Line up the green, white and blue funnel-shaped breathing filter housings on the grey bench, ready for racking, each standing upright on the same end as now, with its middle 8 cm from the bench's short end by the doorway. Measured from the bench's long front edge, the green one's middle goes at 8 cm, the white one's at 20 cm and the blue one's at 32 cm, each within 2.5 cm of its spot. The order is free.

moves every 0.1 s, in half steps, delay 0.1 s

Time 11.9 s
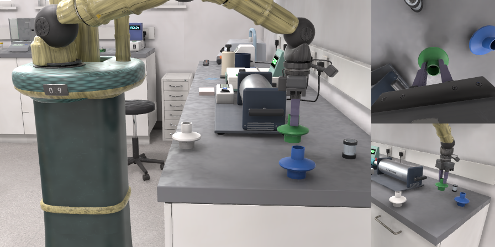C514 R570570526500600500476500403028e500480516

R421498461
R411498457
R408498453
R408498455
R408498455e441456456
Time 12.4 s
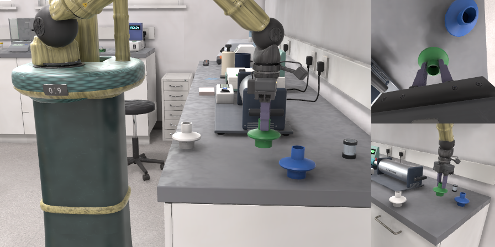C514 R548570514500600500477500403028e487465504

R408500451e439460459
R407500449e440464464
R408500453e441466468
R411502457
R415506458500500500500
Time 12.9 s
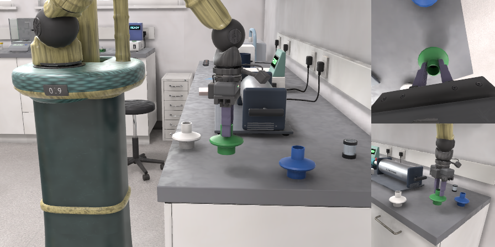C514 R522570501500600500476500403028e471454493

R428514462
R441522470
R465532483
R482538490
R493532497
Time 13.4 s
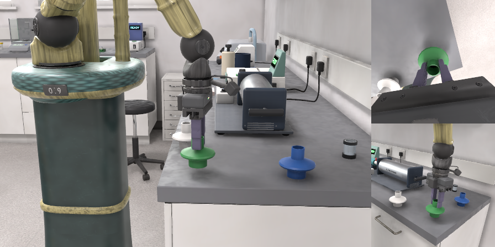C514 R507576494500600500476500403028e463452488

R498522500
R500512500
R500506500500500500540
R500504500
R500498502
